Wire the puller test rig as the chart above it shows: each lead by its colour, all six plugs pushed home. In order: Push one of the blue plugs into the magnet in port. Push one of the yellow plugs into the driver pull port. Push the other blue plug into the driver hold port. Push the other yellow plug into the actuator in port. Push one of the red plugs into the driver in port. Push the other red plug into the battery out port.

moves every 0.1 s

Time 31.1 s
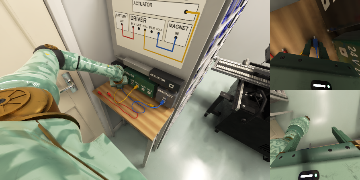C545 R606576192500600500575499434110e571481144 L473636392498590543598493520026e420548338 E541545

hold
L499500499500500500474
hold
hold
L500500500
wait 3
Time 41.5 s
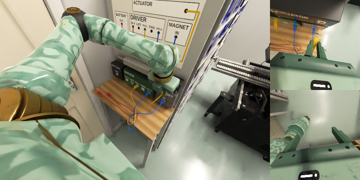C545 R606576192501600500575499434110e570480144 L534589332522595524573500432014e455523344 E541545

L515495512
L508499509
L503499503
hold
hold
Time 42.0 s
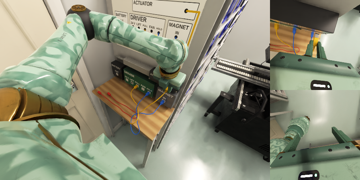C545 R606576192500600500575499434110e570480144 L538587335521594525576500434014e458522344 E541545

hold
hold
hold
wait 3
L502500502499500500500
L505499505498499500500
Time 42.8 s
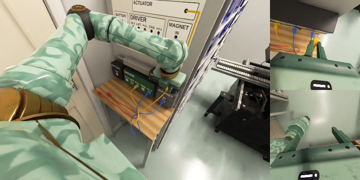C545 R606576192500600500575499434110e570480144 L538588335521595525576500434014e459522344 E541545

L505499505
L504499505500500500500
L504500505
L506500507
L507500508
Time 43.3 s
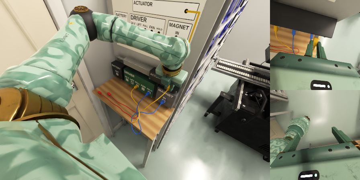C545 R606576192501600500575499434110e571480144 L541587338521595523576500435014e461523344 E541545

L507500509
L506500508
hold
hold
hold
L501500502
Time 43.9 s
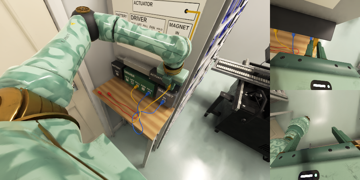C545 R606576192501600500575499434110e571480144 L542587339520595523576499435014e462523344 E541545

L499500499
L499500498
hold
hold
L499500499500500500516
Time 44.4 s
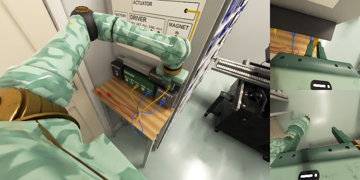C545 R606576192500600500575499434110e570480144 L541587339521595524576500435014e461523343 E541545

hold
hold
hold
L499498499
L496489497
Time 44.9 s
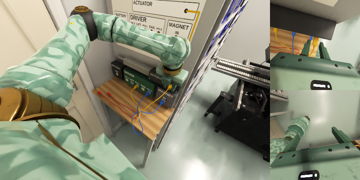C545 R606576192500600500575499434110e570480144 L541587338521595524576500435030e460523344 E541545

L490479496501498500500
L476481498501492500500
L462489502500485500500
L454497506500482500500
L452502507500481500500
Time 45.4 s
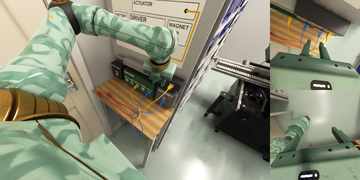C545 R606576192500600500575499434110e570480144 L525581339516594529588500452030e449518342 E541545

L452504507500481501500
L452504506500481501500
L452504506500481501500
L452505507500480501500
L452505508500480501500
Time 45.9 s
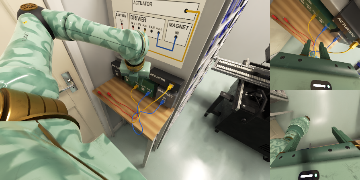C545 R606576192500600500575500434110e570480144 L500583343505594532599500485030e428521339 E541545

L454506508500480501500
L457509509500480501500
L461512511500481501500
L464516514500481501500
L466519516501480501500
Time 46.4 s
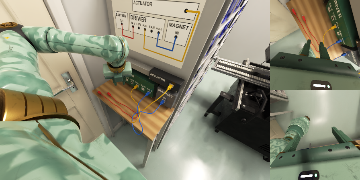C545 R606576192500600500575499434110e570480144 L479589349494595532598500519030e411531332 E541545

L470523518501480501500
L474526519501481501500
L477528521502481501500
L479530522502481501500
L479534523501481501500
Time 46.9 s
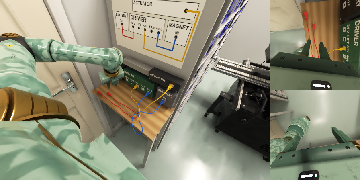C545 R606576192500600500575499434110e570480144 L466604360482594529585500552030e406537330 E541545

Re501500500 L479538523501483501500e503509503
L480543522501487500500
L483546519501492500500
L487541515
L491532510501499500500
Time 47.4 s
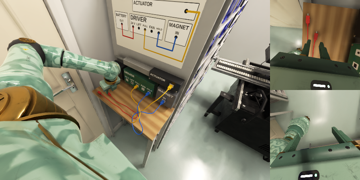C545 R606576192500600500575499434110e570481144 L457626370476593526575501566030e410541332 E541545

L495518505
hold
hold
hold
hold
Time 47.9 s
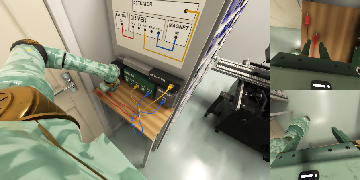C545 R606576192500600500575499434110e570481144 L457629370476593527575500566030e411542333 E541545

L498508504
L496515507
L496517506
L497514504
L498509502
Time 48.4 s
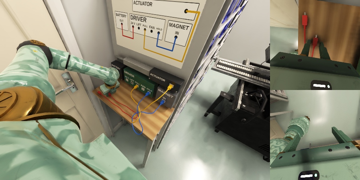C545 R606576192500600500575499434110e570481144 L455636373476593527575500566030e413543334 E541545

hold
hold
hold
L500499499500500500470
hold
hold
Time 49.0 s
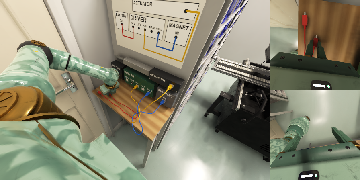C545 R606576192500600500575499434110e570481144 L455636373476593527575500566014e413544334 E541545

hold
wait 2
L500488500500505500500
L500476500500511500500
L501473499500516500500
L502477499500518500500
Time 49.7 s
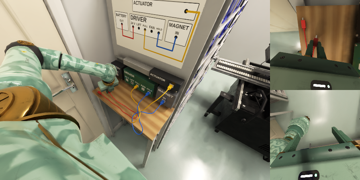C545 R606576192500600500575499434110e571481144 L455627373481593531585500552014e408543331 E541545

L504481500500519500500
L506485501500519500500
L506490501500519500500
L506492500500519500500
L507494500500519500500
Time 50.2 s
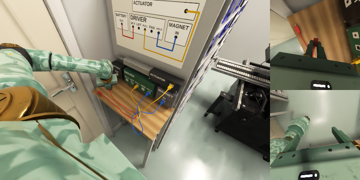C545 R606576192500600500575499434110e571481144 L458621373493593535598500520014e401543326 E541545

L507496500500519500500
L507498500500519500500
L507499500500519499500
L508499500500519499500
L508499501500519500500
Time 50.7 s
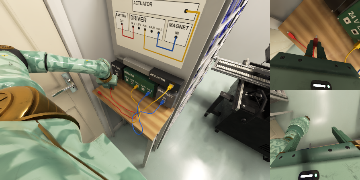C545 R606576192500600500575499434110e571481144 L462620373505593536599500485014e399543323 E541545

L509500501500519500500
L509500502500519500500
L510500503500519500500
L511499504499519500500
L514499506500519499500
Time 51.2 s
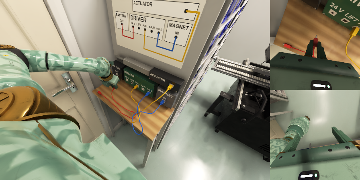C545 R606576192500600500575499434110e570481144 L468620375517593531588500452014e399543323 E541545

L517500511500518499500
L521500518500515500500
L523499524500511500500
L521499523500507500500
L516500518
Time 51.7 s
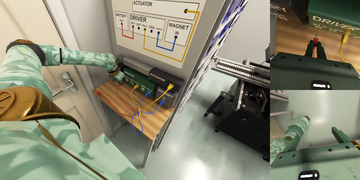C545 R606576192500600500575499434110e570481144 L478620385523593527576500435014e408542331 E541545

L509499510
hold
L500499500
hold
hold
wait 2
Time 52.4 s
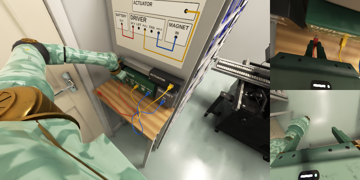C545 R606576192500600500575499434110e570481144 L480620386524593527576500435014e411542333 E541545

L502499503501501500500
L504499506501501499500
L504499507501501499500
L503500505e505496503
L504500504
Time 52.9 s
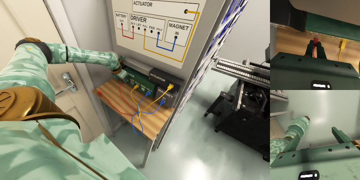C545 R606576192500600500575499434110e571481144 L482621389525593528575500434014e413542334 E541545

L505499506
L506500507
L507500509
hold
hold
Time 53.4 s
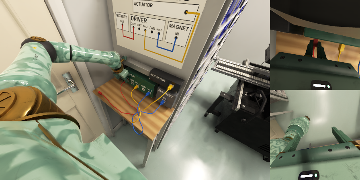C545 R606577192500600500575499434110e571481145 L483621391524593527575500434014e417542337 E541545

hold
hold
L501500501
L499500499
hold
hold
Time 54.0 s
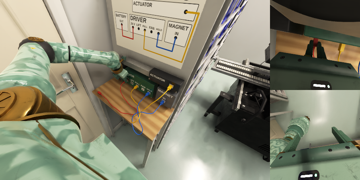C545 R606577192500600500575499434110e571481144 L483621390525593528575500434014e415542335 E541545

hold
hold
L499500499
hold
L498500498
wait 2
L498500498499500501516
hold
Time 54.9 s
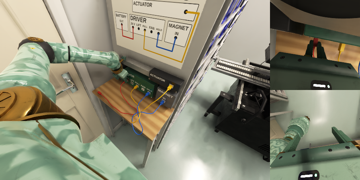C545 R606577192500600499575499434110e571481144 L483621390525593528575500434022e415542335 E541545

L499499499500500500500
L500499500
L498494498500499500500
L495484495499498501500
L491479493499494501500
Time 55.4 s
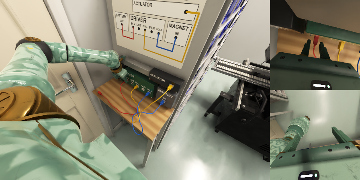C545 R606577192500600499575499434110e571481144 L482618389524593528576500435030e413541334 E541545

L487483492499488500500
L485490492500483500500
L485495493500482500500
L485498494500482501500
L484499494500481501500
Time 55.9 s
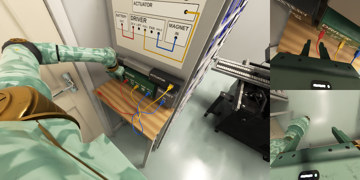C545 R606577192500600500575499434110e571481144 L474613385515593533591500458030e407541330 E541545

L485499493500481500500
L485500493500482500500
L485500494500482500500
L485500493499482500500
L485500493499481500500
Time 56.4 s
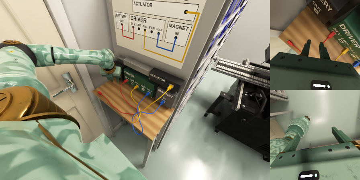C545 R606577192500600500575499434110e571481144 L466612382504593536600500491030e404541327 E541545

L485500493500481501500
L485499493500482501500
L485499492500482500500
L485499492500482500500
L485500492500481500500
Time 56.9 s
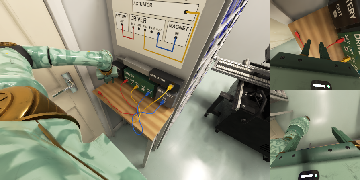C545 R606577192500600500575499434110e571481144 L458612378492593535597500524030e401542325 E541545

L486500492500482500500
L485500493500482501500
L485501493500482501500
L484503493500481500500
L484505493500481500500
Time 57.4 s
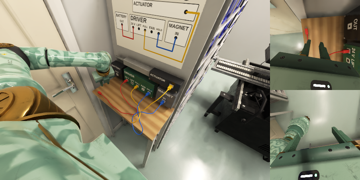C545 R606577192500600500575499434110e571481144 L450613374480593530583500555030e400542324 E541545

L483507494500482500500
L482515496500483500500
L480526499500485500500
L482532503500490500500
L487531505
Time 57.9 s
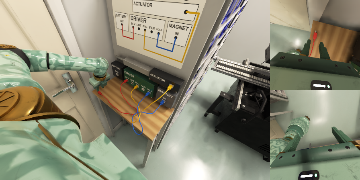C545 R606577192500600500575499434110e571481144 L441623374473593523565500576030e400543324 E541545

L493522505500499500500
L497510502
hold
hold
hold
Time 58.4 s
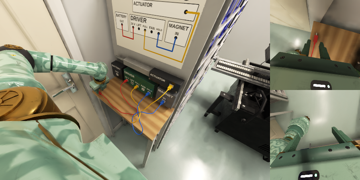C545 R606577192500600500575499434110e571481144 L439629375473593523564500577030e402544326 E541545

L500500500
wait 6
L501499500
hold
hold
hold
L497508503
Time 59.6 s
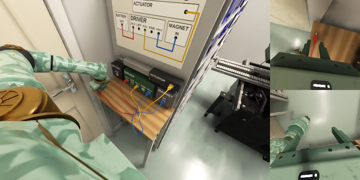C545 R606577192500600500575499434110e571481144 L439629375473593523564500577030e402544326 E541545

L495516505
L495518505
L497515503
L498508501
hold
